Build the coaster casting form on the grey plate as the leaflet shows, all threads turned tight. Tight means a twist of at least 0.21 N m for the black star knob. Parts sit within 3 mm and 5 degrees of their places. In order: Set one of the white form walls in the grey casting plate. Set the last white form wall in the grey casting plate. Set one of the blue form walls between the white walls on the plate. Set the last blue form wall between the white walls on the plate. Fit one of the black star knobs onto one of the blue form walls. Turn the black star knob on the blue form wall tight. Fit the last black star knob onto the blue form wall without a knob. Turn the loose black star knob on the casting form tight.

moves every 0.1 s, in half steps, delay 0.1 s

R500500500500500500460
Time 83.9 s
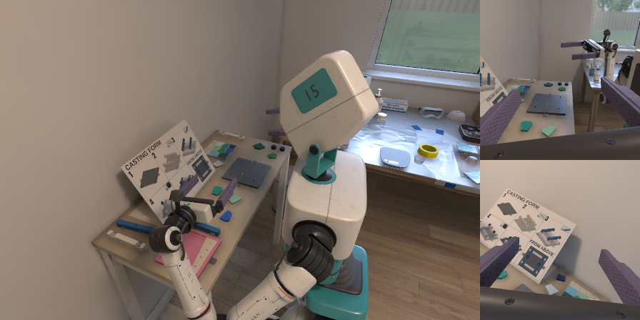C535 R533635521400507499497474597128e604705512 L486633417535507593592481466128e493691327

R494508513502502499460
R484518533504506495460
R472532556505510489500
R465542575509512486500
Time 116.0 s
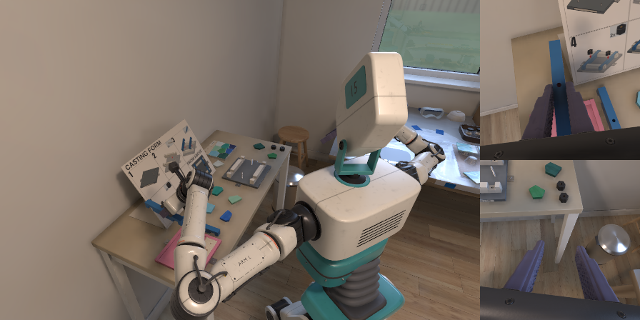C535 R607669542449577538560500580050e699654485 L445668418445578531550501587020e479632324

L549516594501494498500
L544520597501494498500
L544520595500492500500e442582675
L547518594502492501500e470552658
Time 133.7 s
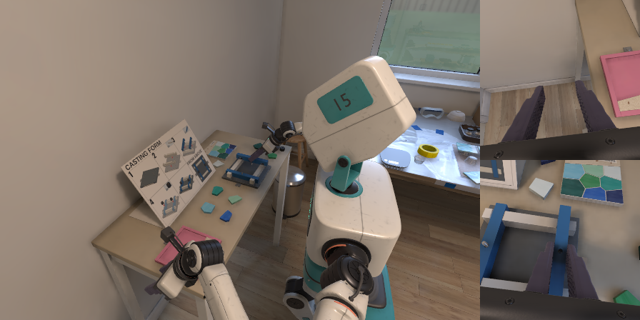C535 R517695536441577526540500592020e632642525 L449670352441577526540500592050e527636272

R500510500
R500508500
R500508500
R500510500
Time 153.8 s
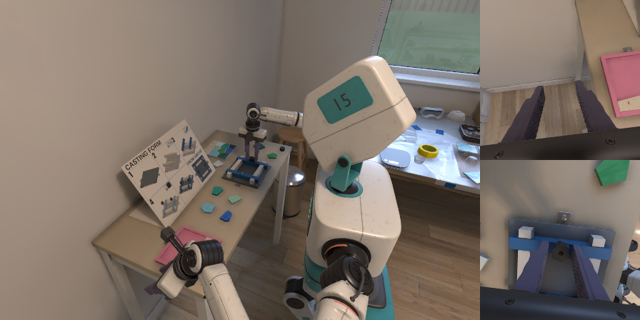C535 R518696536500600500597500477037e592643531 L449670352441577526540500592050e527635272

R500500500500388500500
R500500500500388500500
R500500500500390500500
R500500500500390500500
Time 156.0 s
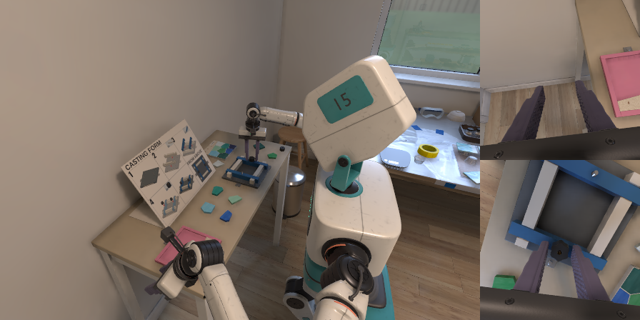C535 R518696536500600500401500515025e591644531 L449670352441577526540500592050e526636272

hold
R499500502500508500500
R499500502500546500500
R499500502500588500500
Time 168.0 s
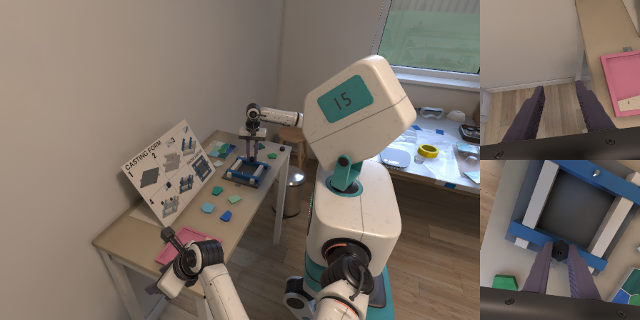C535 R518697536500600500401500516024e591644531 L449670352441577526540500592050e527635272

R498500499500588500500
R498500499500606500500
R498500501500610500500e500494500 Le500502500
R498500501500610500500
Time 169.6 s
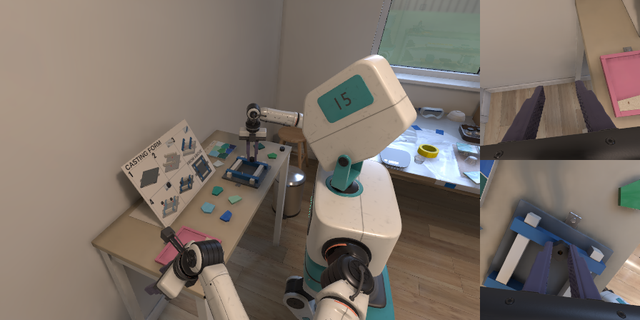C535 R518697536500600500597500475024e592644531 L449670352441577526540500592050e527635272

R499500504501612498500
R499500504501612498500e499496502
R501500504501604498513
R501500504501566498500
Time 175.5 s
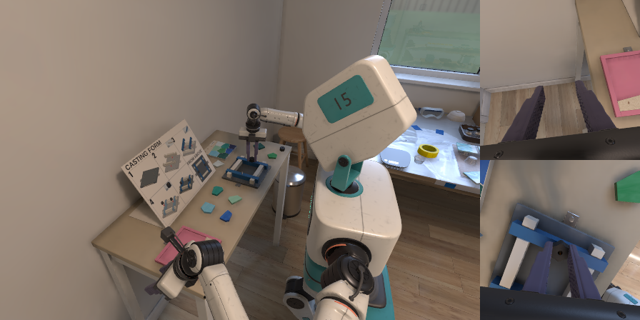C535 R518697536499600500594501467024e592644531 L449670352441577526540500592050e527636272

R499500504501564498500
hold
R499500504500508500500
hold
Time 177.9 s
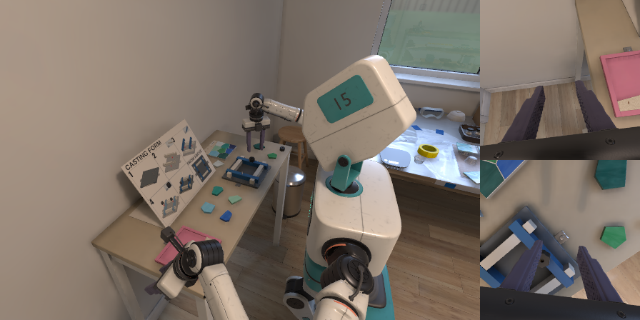C535 R523688548500600500588500547056e593643531 L449670352441577526540500592050e527636272

R512500529500412500500
R512500529502412501500
R512500529502412501500e504494499
R511500526500412500500e500492500
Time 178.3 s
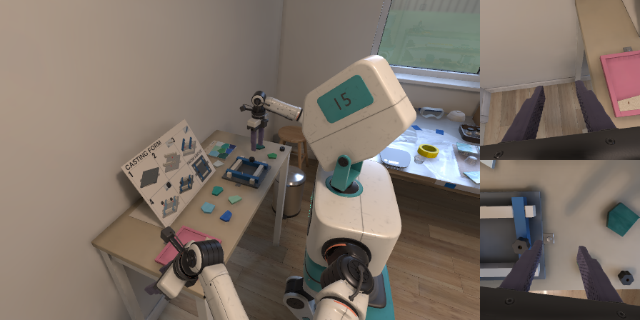C535 R525688554499600500540500591056e594642531 L449670352441577526540500592050e527635272

R511500526500412500500e500494500
R513502527500412500500
R515500527500412500500
R517500528502412501500
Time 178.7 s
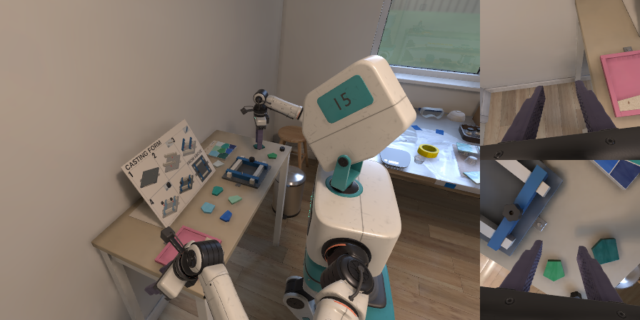C535 R528688560500600499475501597056e594641531 L449670352441577526540500592050e527636272

R520500529502412501500
R525500528500412500500
R529500528501412498500
R538500526501412498500
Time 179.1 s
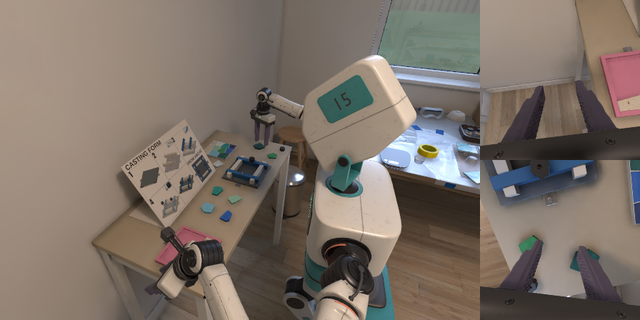C535 R533688566500600499420500561056e596641531 L449670352441577526540500592050e527636272

R544498526500412500500
R559500526500412500500
R574500525500412500500
R585506524500414500500
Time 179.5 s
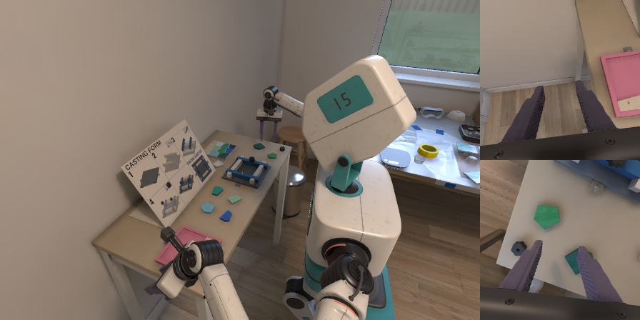C535 R544688572500600500400500498056e605642531 L449670352441577526540500592050e527636272

R589514523500418500500
R570528517500438500500
R541538508500464500500
R516530503501484498500
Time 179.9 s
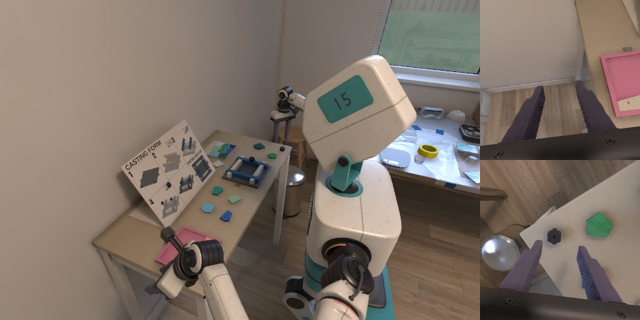C535 R560693577499600500414499449056e618642529 L449670352441577526540500592050e527636272

R504512501
R500502500
hold
R500500500500500500482
R501518498
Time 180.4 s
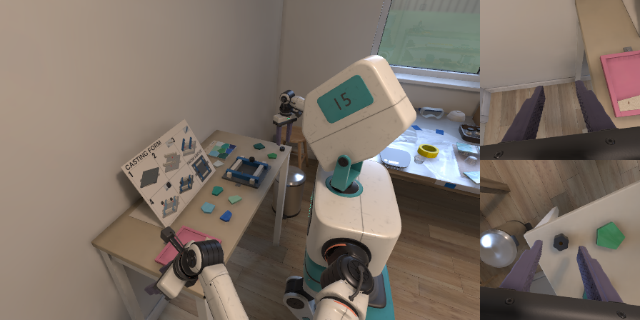C535 R562696577500600500417500445056e618642529 L449670352441577526540500592050e527636272

R499538496498500499500
R501546498
R500544500
R501528498
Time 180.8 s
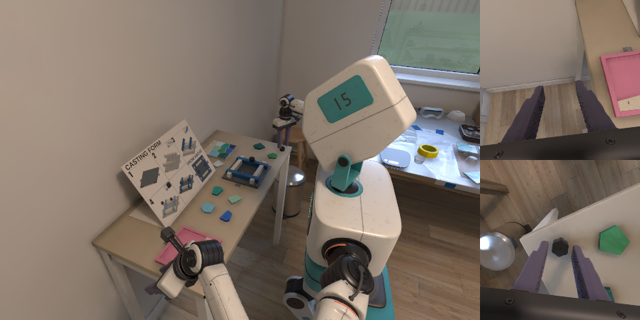C535 R562704576501600499417500445038e619643529 L449670352441577526540500592050e527636272

hold
hold
R500500500500500500462
hold
hold
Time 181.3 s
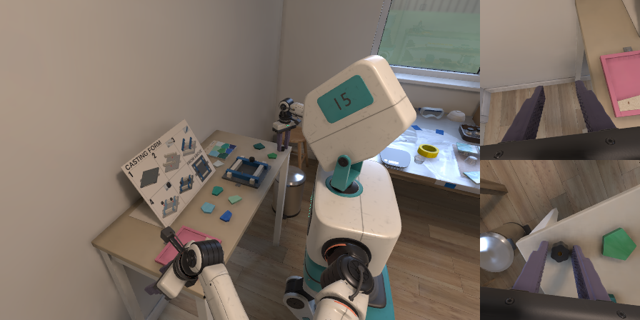C535 R562706576500600499417500445038e620643529 L449670352441577526540500592050e527636272

hold
hold
hold
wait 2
R499472502
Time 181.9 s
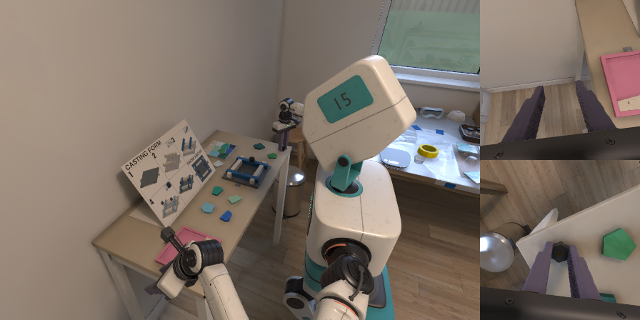C535 R562706576500600499417500445024e620643529 L449670352441577526540500592050e527636272

R498442501
R486422506
R470418508500498500500
R442446493500496500500
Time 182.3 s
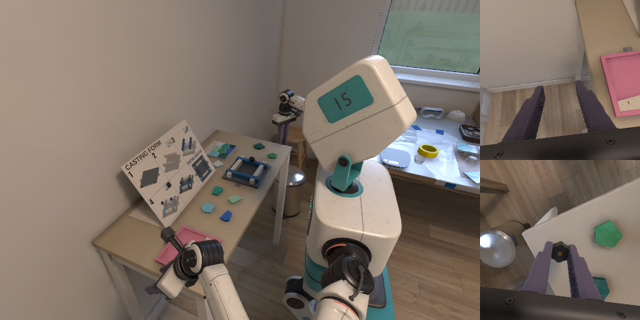C535 R558691577500600499417499444024e614642530 L449670352441577526540500592050e527636272

R421480472500494500500
R416496445e461494503
R425500425500496500500
R431500416500494500500
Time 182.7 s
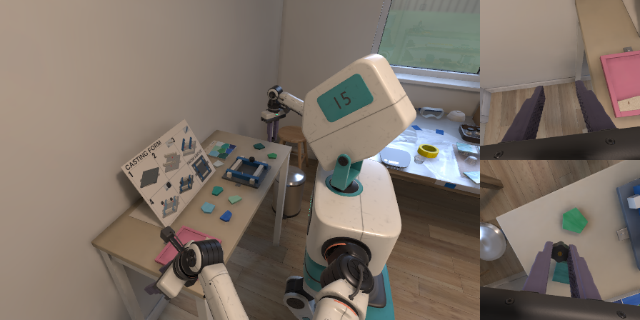C535 R542688566500600500419500441024e605641531 L449670352441577526540500592050e527635272

R434502415
R433502411498496501500
R435500411499496502500e466496500 Le502500501
R437500412499496502500
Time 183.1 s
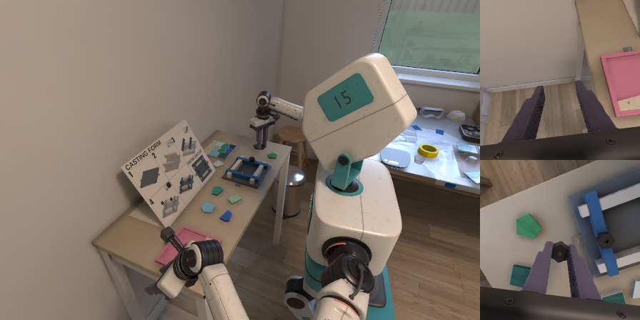C535 R527688547500600500421500439024e598642531 L449670352441577526540500592050e527635272

R439498412498496499500
R440500410498496499500
R437500412499496502500
R437502412499496502500
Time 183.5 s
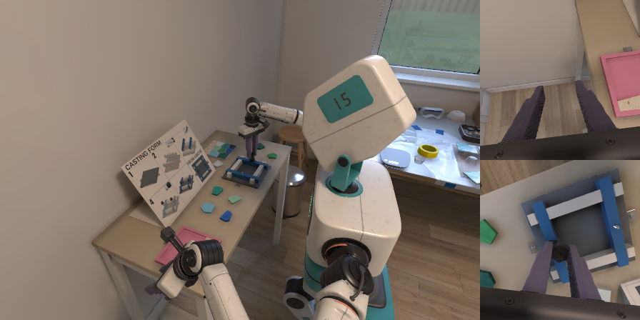C535 R514688527500600500423500437024e586641530 L449670352441577526540500592050e527635272

R442508415498496499500
R455518434
R469524457
R486516479499498502500
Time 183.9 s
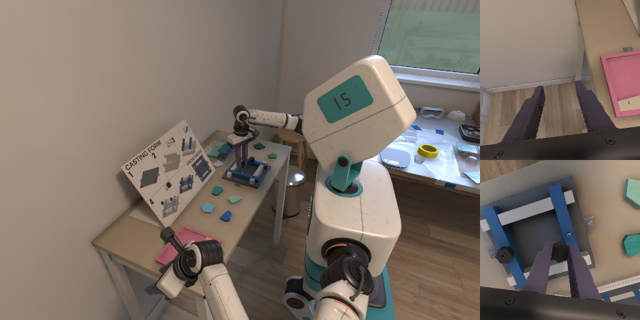C535 R504691513501600500424501435024e575643527 L449670352441577526540500592050e527635272

hold
R500500500
hold
hold
R503500497
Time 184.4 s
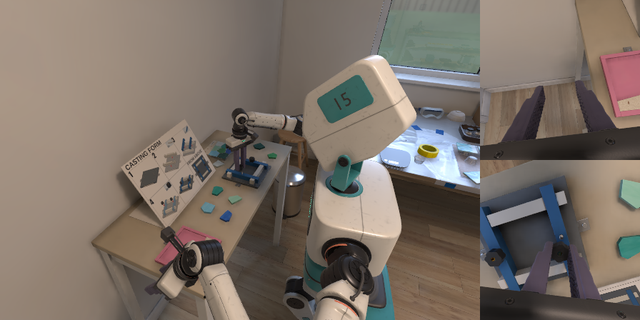C535 R503692512500600500424500435024e575643527 L449670352441577526540500592050e527635272

R506500494
R507500492
R507502492
R507502492499500498500
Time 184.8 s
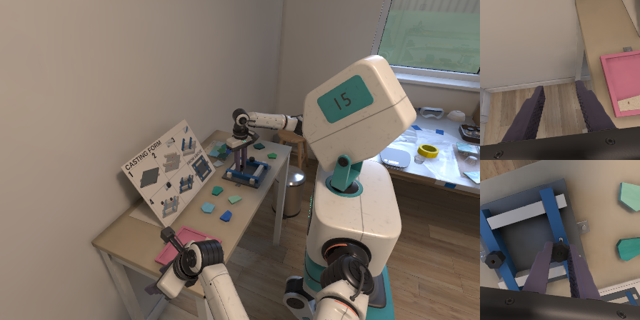C535 R504692510500600500424500435024e576643527 L449670352441577526540500592050e527635272

R507502492
R506504494
R505506497
R502510499
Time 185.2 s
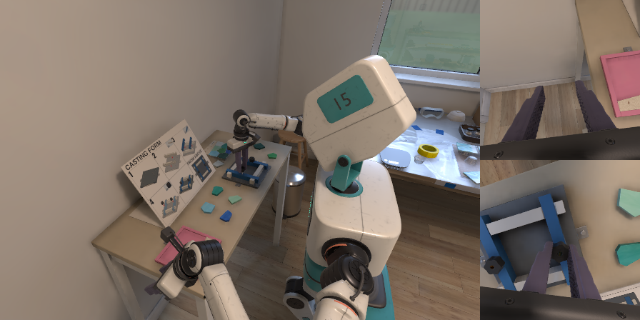C535 R506693509501600499424500434024e576643528 L449670352441577526540500592050e527635272

R500512500
R500510500
R500510500
R500510500
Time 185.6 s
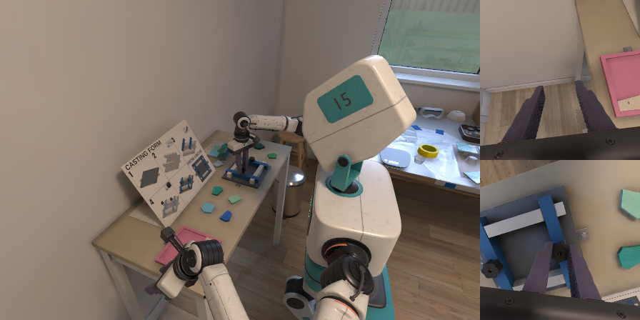C535 R506695509501600499424500435024e576644528 L449670352441577526540500592050e527635272

R500510500
hold
hold
R499506502500544500500e503494503
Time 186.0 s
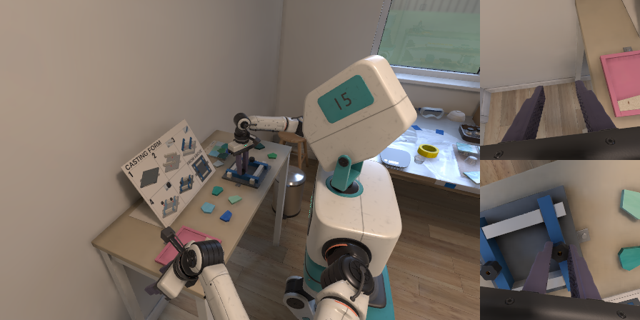C535 R506696508501600499424500434024e577644528 L449670352441577526540500592050e527635272

R499506502500588500500
R499506502500602500500
R499506502500604500500
R499504502500604500500
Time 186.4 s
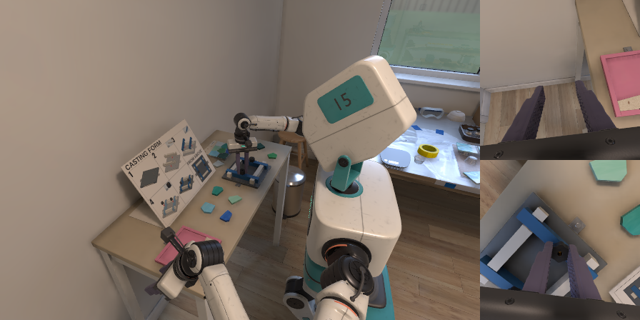C535 R506696508500600499400500499024e577644528 L449670352441577526540500592050e527635272

R499504502500604500500
R499504502500606500500
R499504502500606500500
R501504502500604500500
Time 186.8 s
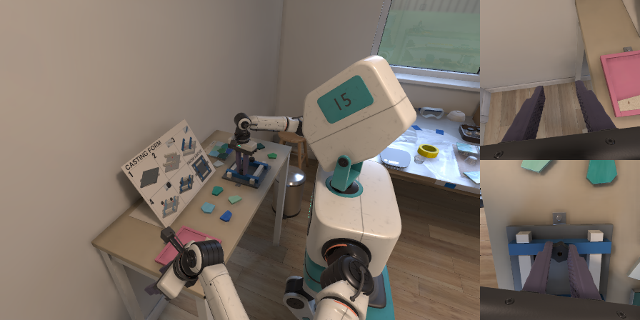C535 R506696508499600499429500570024e577644528 L449670352441577526540500592050e527635272

R501502502500604500500e503492503
R501502502500604500500
R502502501500604500500
R502502501500604500500
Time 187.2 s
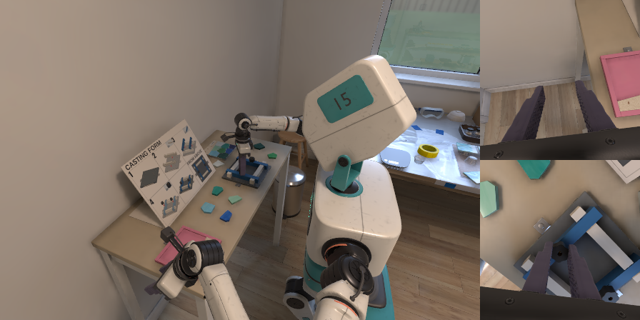C535 R505696509499600500499500600024e578644528 L449670352441577526540500592050e527635272

R502502501500604500500
R502502501501604498500
R502502501501604498500
R502502501500604500500
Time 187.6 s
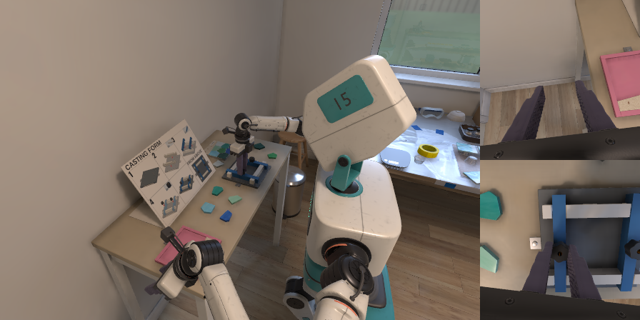C535 R506696509499600501570500571024e577644528 L449670352441577526540500592050e527635272

R502502501500604500500
R500502500501602498500e496494501
R501502498500602500500
R501502498500604500500
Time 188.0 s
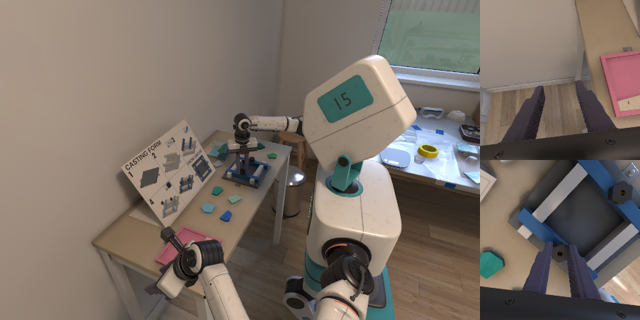C535 R506696509500600501600500501024e577644528 L449670352441577526540500592050e527635272

R501502498500604500500
R500502500500602500500
R500502500500596500513
R500502500500562500500
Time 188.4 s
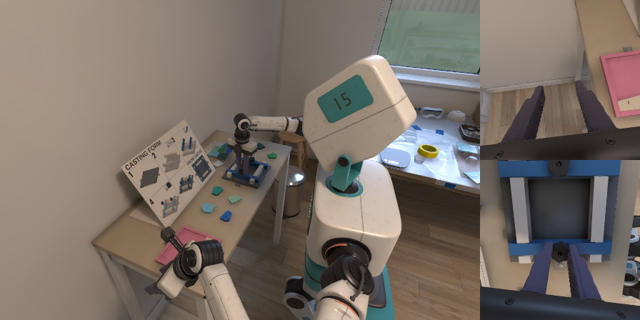C535 R506696509500600501573500432024e577644528 L449670352441577526540500592050e527635272

R500502500500524500500
R498502499500506500500
hold
R500500500
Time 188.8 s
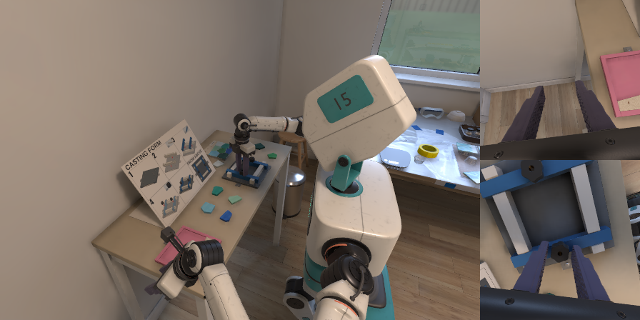C535 R506696509501600501565500424037e576644528 L449670352441577526540500592050e527635272

hold
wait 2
R500500500500454500500
R500500500500406500500
R500500500500390500500e501494502
